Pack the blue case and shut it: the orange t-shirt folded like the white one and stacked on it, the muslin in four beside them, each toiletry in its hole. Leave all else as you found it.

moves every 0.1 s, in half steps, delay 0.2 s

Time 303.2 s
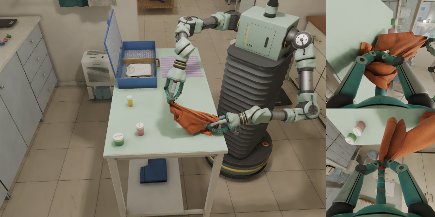C542 R507698489473585454581494441000t500495647i508507648m493506649e530651587 L560744488404529495478419446000t500504648i506496648m496495649e686728503

L520498503
hold
hold
hold
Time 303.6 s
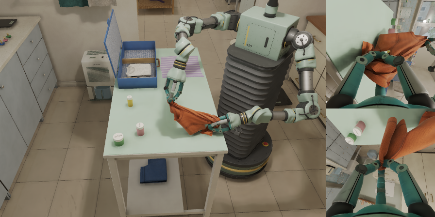C542 R507699489473585454581494441001t500495647i508507648m493506649e530651587 L561744488404529495478419446000t500504648i506496648m496495649e687728503

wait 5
L514496504
L518496504
L521496504
L523496505
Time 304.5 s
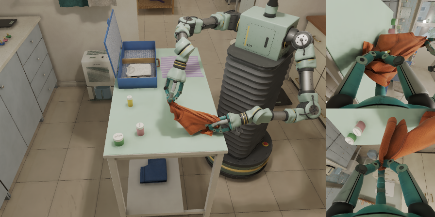C542 R507699489473585454581494441000t500495647i508507648m493506649e530651587 L561744488404529495478419446000t500504648i506496648m496495649e688728503

hold
R502494504 L518496504
hold
hold
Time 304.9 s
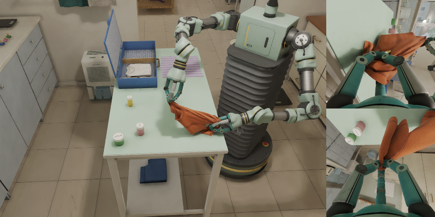C542 R507699489473585454581494441001t500495647i508507648m493506649e530651587 L562744488404529495478419446000t500504648i506496648m496495649e689728503

L520496503
L523496505
L526496504
Ri463476463 L526496504
L526496504
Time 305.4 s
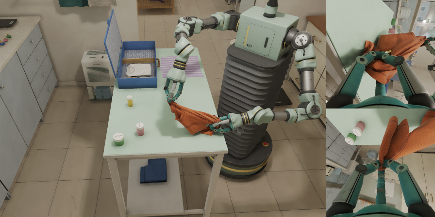C542 R507699489474585454581494442000t500495647i508507648m493506649e530651587 L563744488404529495478419446000t500504648i506497648m496496649e689728504

L524496503501500498500
hold
hold
hold
hold
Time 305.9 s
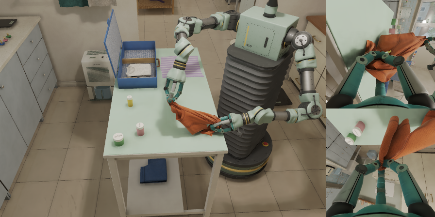C542 R507699489474585454581494442001t500495647i508507648m493506649e530651587 L564745488404529495478419446000t500504648i506497648m495496649e690729504

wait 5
L524494503
L528496504
L531496503
L533496504
hold
L530496505
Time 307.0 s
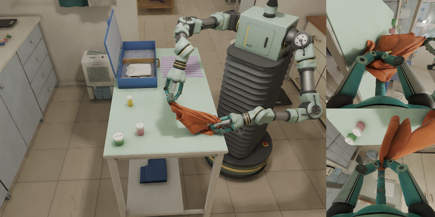C542 R507699489474585454581494442001t500495647i508507647m493506649e530651587 L564745488404529495479419446000t500504648i506497648m495496649e691729504

hold
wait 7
R505492503 L531496503
R507494504 L535496505
R510496504 L537498504
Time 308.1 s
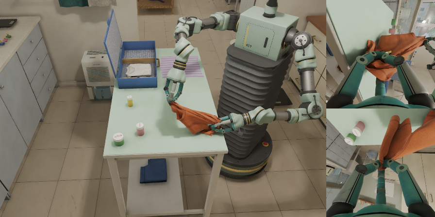C542 R507699489474585454581494442001t500495647i508507648m493506649e530651587 L565745488404529495479419446000t500504648i506497648m495496649e692729504

R510496504 L539498505
hold
L536496503
Lm541525456
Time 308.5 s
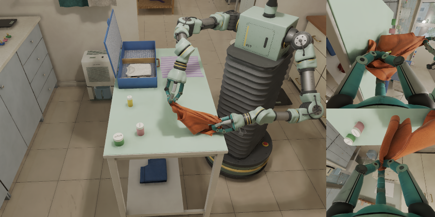C542 R507700489474585454581494442001t500495647i508507648m493506649e530651587 L566745488404528495479419446000t500504648i506497648m495496650e693729504

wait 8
L536496503
L540496504
L542496505
L545496504
hold
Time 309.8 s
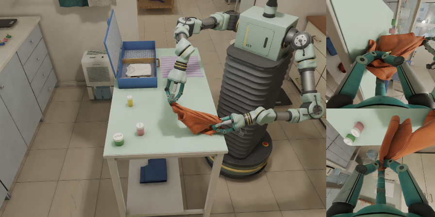C542 R508700489474585454581494442001t500495647i508507648m493506649e530651587 L566745488404528494479419446000t500504648i506497648m495496650e694729505

hold
hold
hold
hold
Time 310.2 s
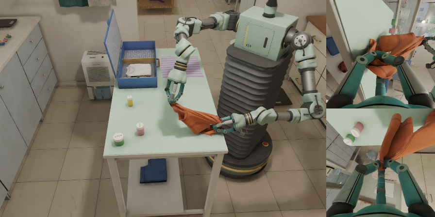C542 R508700489474585455581493442001t500495647i508507648m493506649e530651587 L567745488404528494479419446000t500504648i506497648m494496650e695729505

hold
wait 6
R504492505 L540498504
R507494504 L545498504
R510496504 L549498505
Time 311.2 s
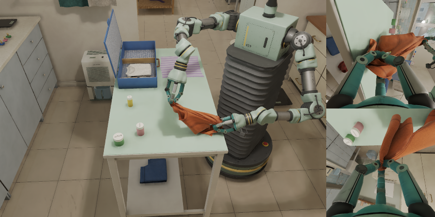C542 R508700489474585455581493442001t500495647i508507648m493506649e530651587 L567745488404528494479419446000t500504648i506497648m494496650e695729505

R510494504 L549498505
hold
Lm542524455
hold
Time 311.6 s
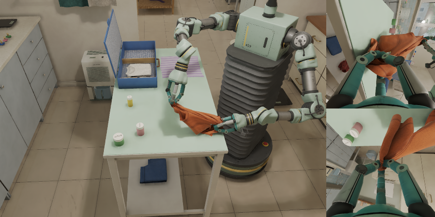C542 R509701489474585455581493442001t500495647i508507648m493506649e530652588 L569746489404528494479419446000t500504648i506498648m493497650e696729505

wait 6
R504490505 L545498504
R507492504 L547498504
R510494504 L552498504
R510490504500500500500 L508494503500500500500
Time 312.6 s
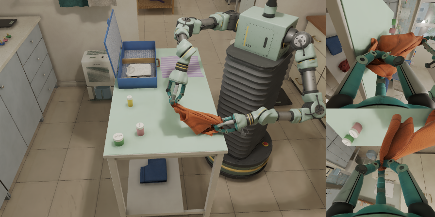C542 R509702489474585455581493442001t500495647i508507648m493506649e530652588 L569746489404528494479419446000t500504648i506498648m493497650e696729505

hold
hold
R502492504
hold
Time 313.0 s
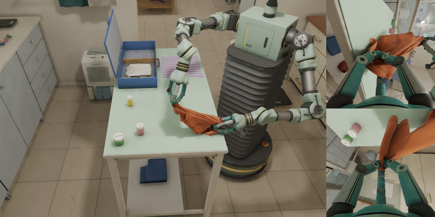C542 R511701489475586455581493442001t500495647i508507648m493506649e530652587 L568746488404527494480418446000t500504648i507498648m492497650e695730506

hold
L520496503
hold
hold
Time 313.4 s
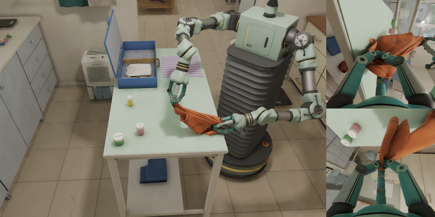C542 R511702489475586455581493442001t500495647i508507648m493506649e530652587 L568746488404528494480418446000t500504648i507498648m492497650e695730505

hold
hold
hold
hold
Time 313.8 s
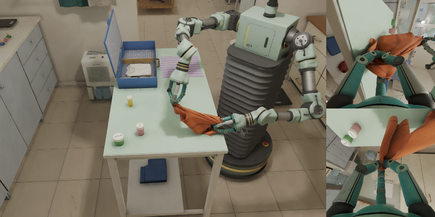C542 R511702489475586455581493442001t500495647i508507648m493506649e530652587 L568746488404528494480418446000t500504648i507498648m493497650e695730505

hold
hold
hold
hold
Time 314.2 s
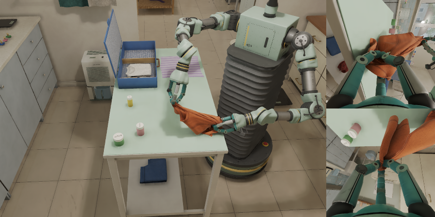C542 R511702489475586455581493442001t500495647i508507648m493506649e530652587 L568746488404528494480418446000t500504648i507498648m493497650e694730505

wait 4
R511480505
R525468506503500499500 L521496504
R538454507504500498500
R547446508507500497500 L523498505
R556442509508502495500 L524498503
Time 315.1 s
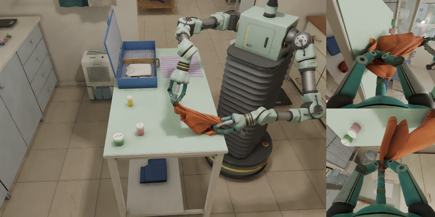C542 R512700489475586455581493442001t500495647i508507648m493506649e530651587 L568746488404528494480418446000t500504648i507498648m493497650e695730505

R564438507508502495500
R571438507509502494500 L524496503
R578438506509500494500 L524496503
R580442508510500495500 L526496504
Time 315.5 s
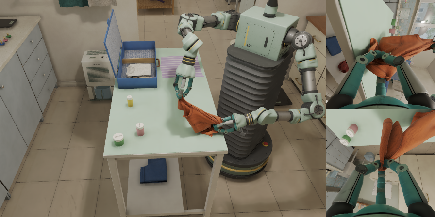C542 R519693490478588459581493442000t500495647i508507648m493506649e532645586 L568746489404528494480418446000t500504648i507498648m493497650e695730505

R581446506510500495500
R578452506510500495500 L526496504
R576456507509500496500
R568462507509500496500 L526496504
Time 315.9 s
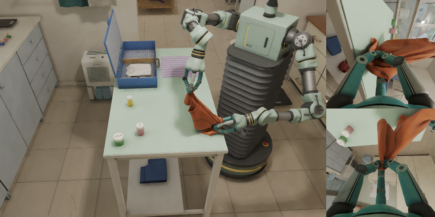C542 R531685491481591464580493441000t500495647i508507647m493506649e537638583 L569746489404527494480418446000t500504648i507498648m493497650e695730505

R560468507 L526496504
R542478505
hold
L524496503
